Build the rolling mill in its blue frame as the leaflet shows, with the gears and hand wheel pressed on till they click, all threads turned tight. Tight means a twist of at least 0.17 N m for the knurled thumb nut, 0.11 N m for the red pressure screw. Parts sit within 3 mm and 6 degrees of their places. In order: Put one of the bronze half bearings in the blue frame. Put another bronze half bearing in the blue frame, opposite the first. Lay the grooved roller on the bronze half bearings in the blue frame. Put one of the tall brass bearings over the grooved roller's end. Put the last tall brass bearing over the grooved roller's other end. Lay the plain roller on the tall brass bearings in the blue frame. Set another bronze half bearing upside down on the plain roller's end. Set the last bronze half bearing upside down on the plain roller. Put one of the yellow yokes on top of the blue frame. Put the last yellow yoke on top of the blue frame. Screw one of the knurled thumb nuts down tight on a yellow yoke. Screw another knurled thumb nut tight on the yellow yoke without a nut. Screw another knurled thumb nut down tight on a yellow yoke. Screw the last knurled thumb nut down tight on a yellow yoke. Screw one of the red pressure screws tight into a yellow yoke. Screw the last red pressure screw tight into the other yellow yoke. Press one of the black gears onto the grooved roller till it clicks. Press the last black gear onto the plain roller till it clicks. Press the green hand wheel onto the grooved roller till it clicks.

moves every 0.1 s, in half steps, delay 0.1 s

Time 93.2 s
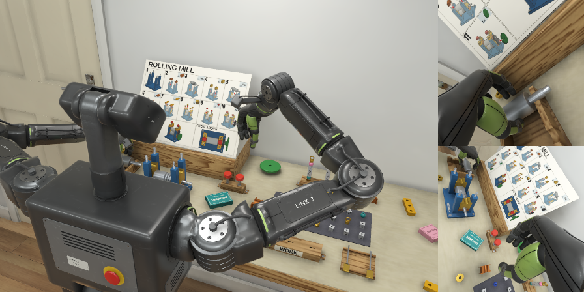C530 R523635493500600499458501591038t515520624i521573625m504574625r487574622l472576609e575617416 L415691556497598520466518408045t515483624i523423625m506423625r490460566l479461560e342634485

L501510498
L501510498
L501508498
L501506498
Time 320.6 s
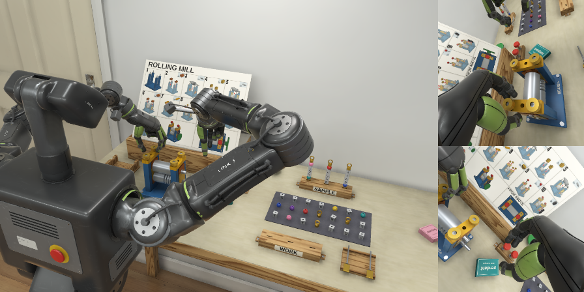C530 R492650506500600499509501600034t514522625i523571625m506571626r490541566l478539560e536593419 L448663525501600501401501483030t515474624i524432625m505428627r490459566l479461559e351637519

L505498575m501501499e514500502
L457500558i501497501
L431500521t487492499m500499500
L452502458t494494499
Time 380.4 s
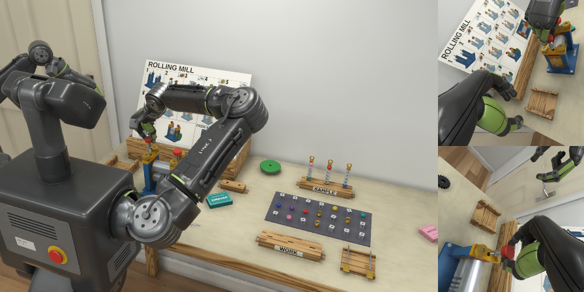C530 R445652522516595526418499557011t515530624i515566625m506545563r490543556l478542551e517593451 L394635542500600500409500458035t515478624i524429625m506428625r490460566l479461559e317628502

hold
hold
R505496497
L503498497
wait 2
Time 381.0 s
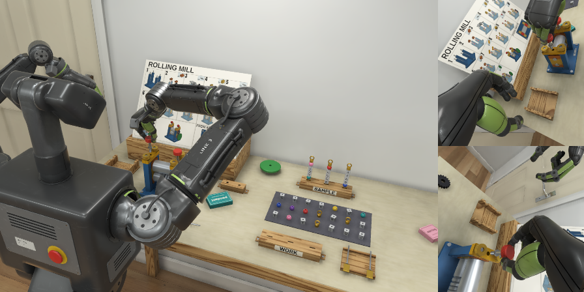C530 R446652523516595526418499557011t515530624i515566625m506545563r490543556l478542551e518593451 L394635542500600500409500458035t515478624i524429625m506428625r490460566l479461559e317628502

hold
R501500498
R502504501497500497500
R501506502
hold
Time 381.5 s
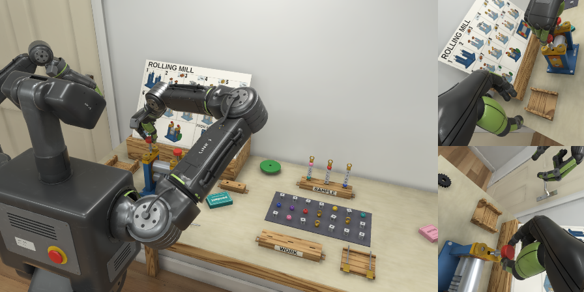C530 R446653523518595524418501557011t515530624i515566625m506545563r490543556l478542551e517593452 L394635542500600500409500458035t515478624i524429625m506428625r490460566l479461559e317628502

R501500498
R503502497
R503504497
R501506496
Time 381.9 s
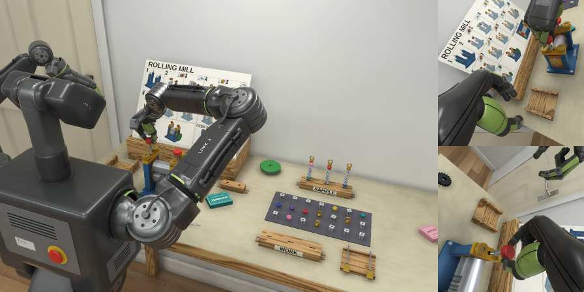C530 R446654523518595524418501557011t515530624i515566625m506545563r490543556l478542551e517594453 L394635542500600500409500458035t515478624i524429625m506428625r490460566l479461559e317628502

R501506496
R501506496
R501508496
R501498498500500500500
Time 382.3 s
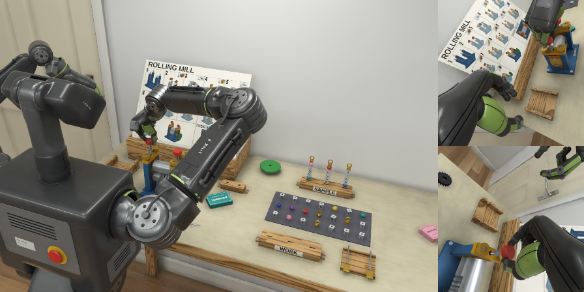C530 R446655523517595525418500557011t514530624i515566625m506545563r490543556l478542551e517594453 L394635542500600500409500458035t515478624i524429625m506428625r490460566l479461559e317628502

hold
R502498499
hold
hold
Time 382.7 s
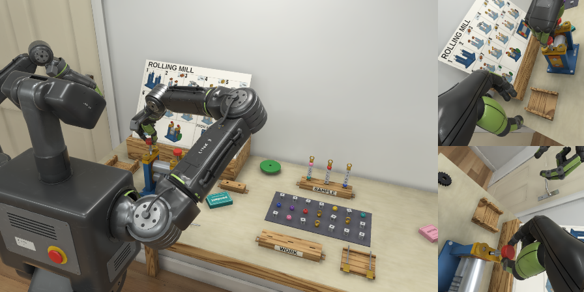C530 R446655523517595525418500557011t514530624i515566625m506545563r490543556l478542551e517594453 L394635542500600500409500458035t515478624i524429625m506428625r490460566l479461559e317629502

hold
R501494496
R501490496
R502488499500500500500
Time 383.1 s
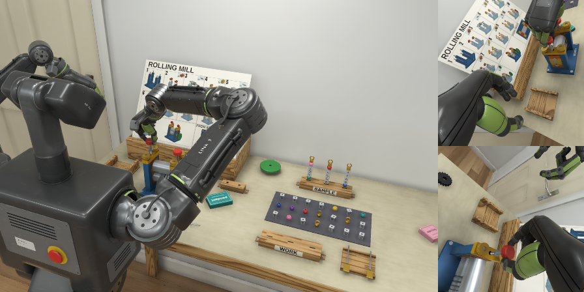C530 R446654523517595524418500557011t514530624i515566625m506545563r490543556l478542551e517594453 L394635542500600500409500458035t515478624i524429625m506428625r490460566l479461559e317629502

R502490499
hold
R501496496
hold
hold
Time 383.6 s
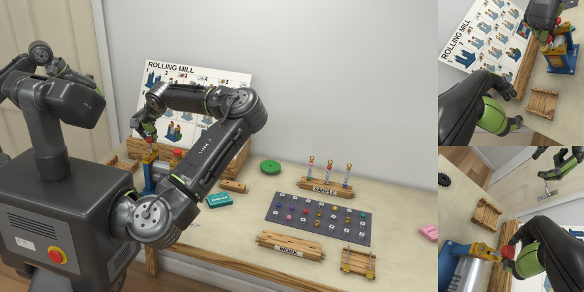C530 R446653523517595524418500557011t514530624i515566625m506545563r490543556l478542551e517594452 L394635542500600500409500458035t515478624i524429625m506428625r490460566l479461559e317628502

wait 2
R501498498498500499500
R499500498496500501500
hold
R501500498499500502500
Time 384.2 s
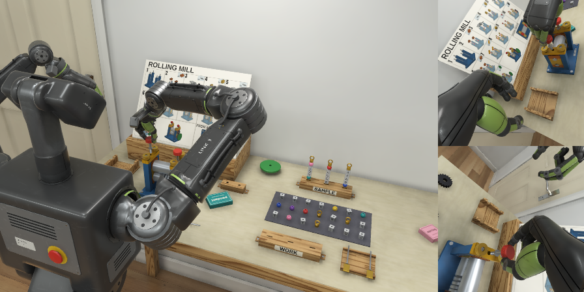C530 R446653523517596522418502557011t514530624i515566625m506545563r490543556l478542551e517594453 L394635542500600500409500458035t515478624i524429625m506428625r490460566l479461559e317628502

hold
R503502497
R501504496
R501506496
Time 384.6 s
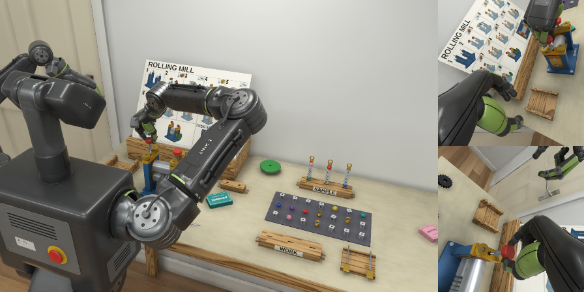C530 R446654523517596522418501557011t514530624i515566625m506545563r490543556l478542551e517595453 L394635542500600500409500458035t515478624i524429625m506428625r490460566l479461559e317628502

R501506496
R501506496
R501506496
R501498498
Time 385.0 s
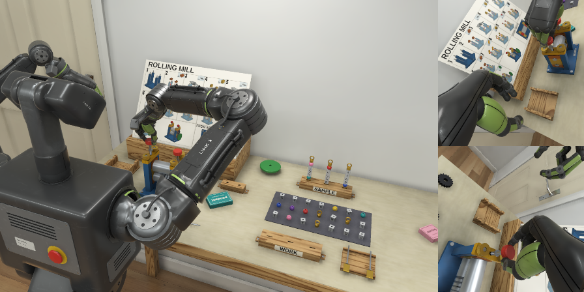C530 R446655523517596523418501557011t514530624i515566625m506545563r490543556l478542551e517595453 L394635542500600500409500458035t515478624i524429625m506428625r490460566l479461559e317628502

Rt504518494i504479493
hold
hold
hold
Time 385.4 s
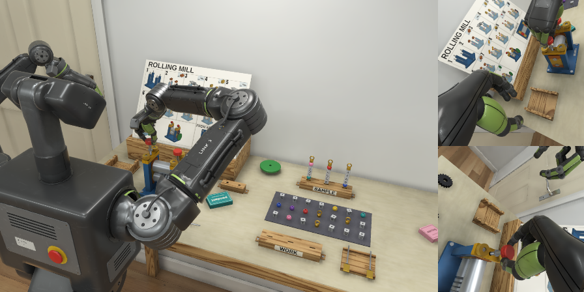C530 R446655523517596522418501557011t515529624i516566625m506545563r490543556l478542551e517595453 L394635542500600500409500458035t515478624i524429625m506428625r490460566l479461559e317629502

hold
R503496497
R503492497
R503488497
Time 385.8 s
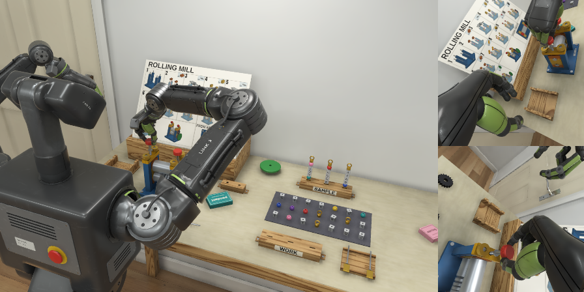C530 R446654523517596522418501557012t516529624i516566625m506545563r490543556l478542551e517595453 L394635542500600500409500458035t515478624i524429625m506428625r490460566l479461559e317629502

R501488498
hold
hold
R501496496
hold
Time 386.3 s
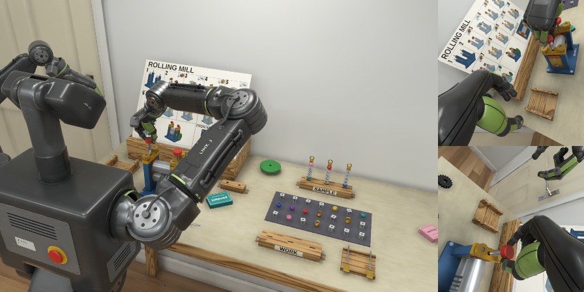C530 R446653523517596522418501557012t516529624i516566625m506545563r490543556l478542551e517595453 L394635542500600500409500458035t515478624i524429625m506428625r490460566l479461559e317628502

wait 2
R501498498
R502500501504500499500
R501502502506500500500
hold
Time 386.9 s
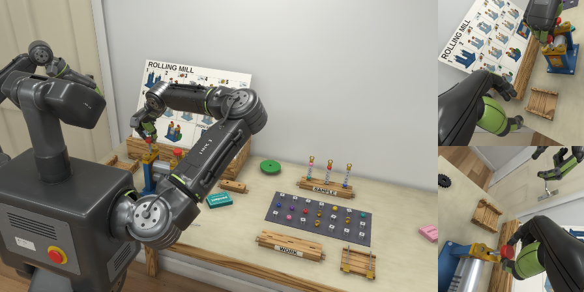C530 R446653524517596524418500557012t516529624i516566625m506545563r490543556l478542551e517595453 L394635542500600500409500458035t515478624i524429625m506428625r490460566l479461559e317628502

R501500496
R501502496
R501504498
R501506498
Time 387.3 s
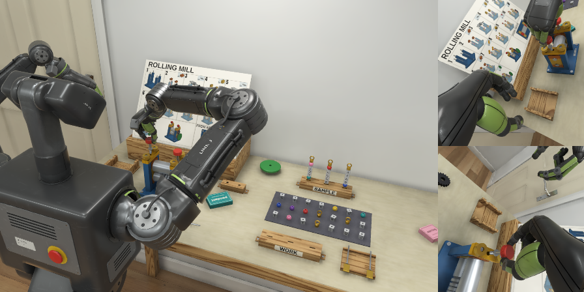C530 R446654524517595525418500557012t516529624i516566625m506545563r490543556l478542551e517595453 L394635542500600500409500458035t515478624i524429625m506428625r490460566l479461559e317628502

R501506496
R501504496
R503506497
R502498499
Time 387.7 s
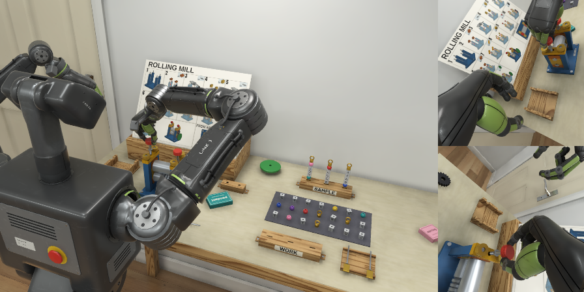C530 R446655524517595525418499557011t515529624i516566625m506545563r490543556l478542551e517595453 L394635542500600500409500458035t515478624i524429625m506428625r490460566l479461559e317628502

hold
R501498498
hold
hold
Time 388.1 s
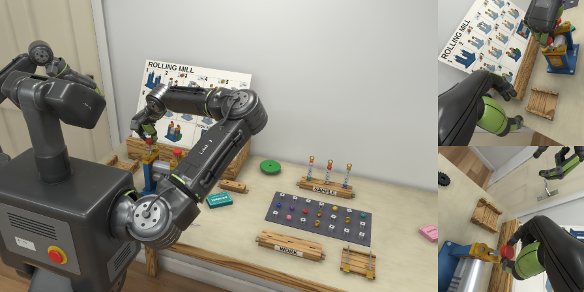C530 R446655524517595525418500557012t516529624i516566625m506545563r490543556l478542551e517595453 L394635542500600500409500458035t515478624i524429625m506428625r490460566l479461559e317629502

hold
R503494497
R503490497
R502488499
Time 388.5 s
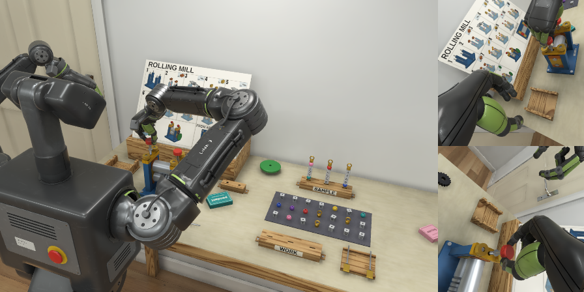C530 R446654524517595525418500557012t516529624i516566625m506545563r490543556l478542551e517595453 L394635542500600500409500458035t515478624i524429625m506428625r490460566l479461559e317629502

R501490498
hold
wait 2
R501498496
R504498495501500498500
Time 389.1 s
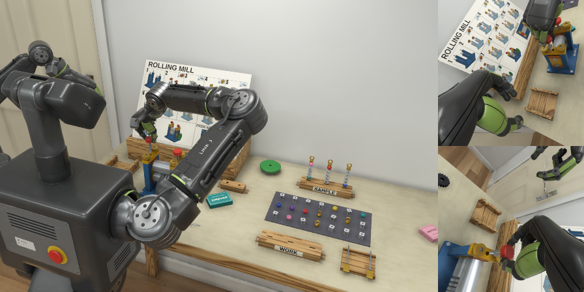C530 R446653524517595525418500557012t516529624i516566625m506545563r490543556l478542551e517595453 L394635542500600500409500458035t515478624i524429625m506428625r490460566l479461559e317628502

R504500495
hold
R501500496
R501502496
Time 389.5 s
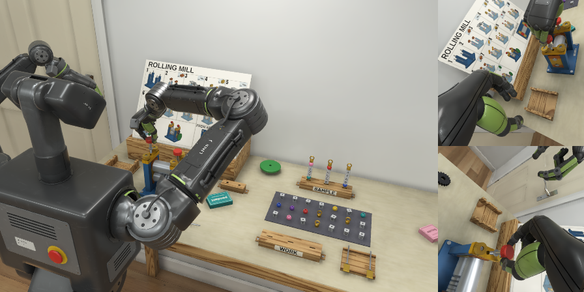C530 R446653523518595525418500557012t516529624i516566625m506545563r490543556l478542551e517595453 L394635542500600500409500458035t515478624i524429625m506428625r490460566l479461559e317628502

R501504496
R501504498
R501504498
R501504498t504519494i502480493
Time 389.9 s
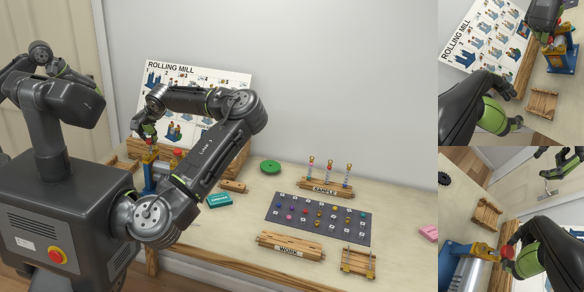C530 R446654523518595525418500557012t516529624i516566625m506545563r490543556l478542551e517595453 L394635542500600500409500458035t515478624i524429625m506428625r490460566l479461559e317628502

R501506496
R503508497
R501498498
R502498499
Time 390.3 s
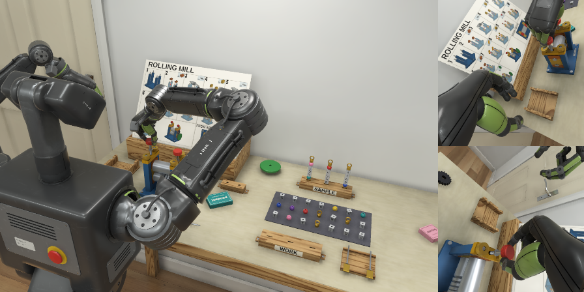C530 R446655523518595526418500557012t516529624i515566625m506545563r490543556l478542551e518595453 L394635541500600500409500458035t515478624i524429625m506428625r490460566l479461559e317628502

hold
Rt501519494
hold
R501498496
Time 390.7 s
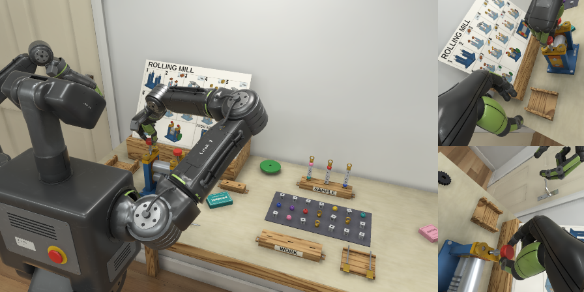C530 R446655524518595525418500557012t517529624i515565625m506545563r490543556l478542551e518595453 L394635542500600500409500458035t515478624i524429625m506428625r490460566l479461559e317629502

hold
R501496496
R503492497
R503488497
R501488498
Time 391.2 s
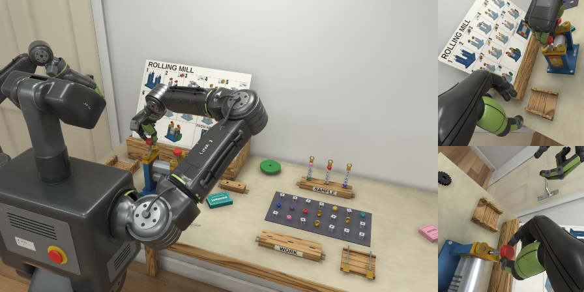C530 R446654523518595525418500557012t517529624i515565625m506545563r490543556l478542551e518595453 L394635542500600500409500458035t515478624i524429625m506428625r490460566l479461559e317629502

Rt500519494
hold
R501496496
hold
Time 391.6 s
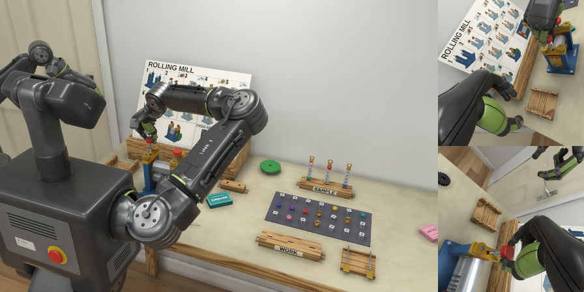C530 R446653523518595525418500557012t516529624i515566625m506545563r490543556l478542551e518595453 L394635542500600500409500458035t515478624i524429625m506428625r490460566l479461559e317628502

hold
hold
R501498498498500499500
R499500496495500496500
R497500495493500496500
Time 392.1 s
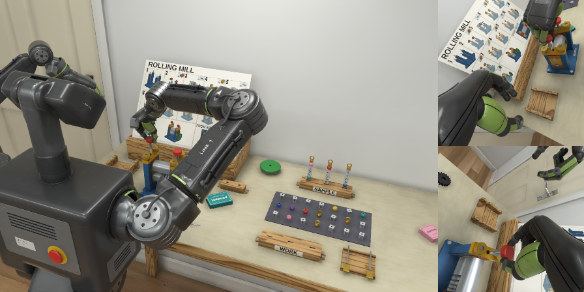C530 R446653523518595524418501557012t516529624i515566625m506545563r490543556l478542551e517595453 L394635542500600500409500458035t515478624i524429625m506428625r490460566l479461559e317628502

hold
R501500496
R503502497
R503504497
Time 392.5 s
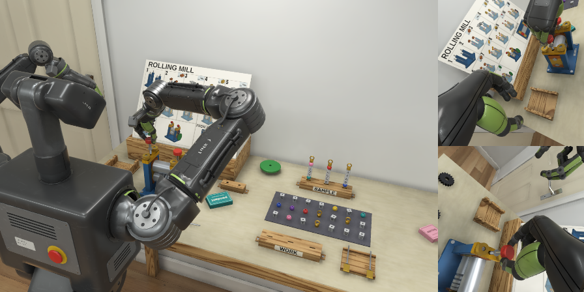C530 R446653523520596521418504557012t516529624i515566625m506545563r490543556l478542551e516595454 L394635542500600500409500458035t515478624i524429625m506428625r490460566l479461559e317628502

R501506496
R501506498
R501504498
R501506496
